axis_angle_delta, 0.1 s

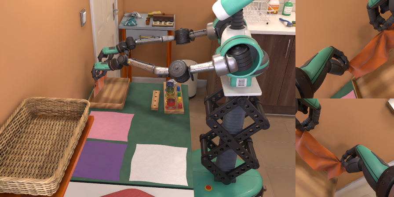R 787 -167 951, 44 0 -90, 88 20 43, 0, tips 17 47 121, 24 56 125, 3 50 122, -10 43 56, -22 42 51. L 785 16 948, 44 0 -90, -88 19 -43, 0, tips 19 -41 122, 23 -55 124, 7 -45 124, -10 -43 56, -22 -42 51. Base. Camera 336 1587 1782, 8 -85 -52, -100 -10 1

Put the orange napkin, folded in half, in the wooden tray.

right position: 0.0 0.0 -0.5; rotation: -0.09 1.00 0.00 0.8; thumb: 0.3 2.2 -1.3; index: -0.3 -1.5 -0.7; middle: 0.2 -0.8 -0.5; ring: -0.1 -0.1 -0.1; little: 0.1 0.0 0.0
left position: 0.0 0.0 -0.5; rotation: -0.09 1.00 0.01 0.8; thumb: -0.2 -1.0 -0.4; index: -0.1 0.2 0.0; middle: -0.2 0.6 -0.4; ring: 0.0 0.0 0.0; little: 0.1 0.1 0.0
base: 0.0 0.0 0.0
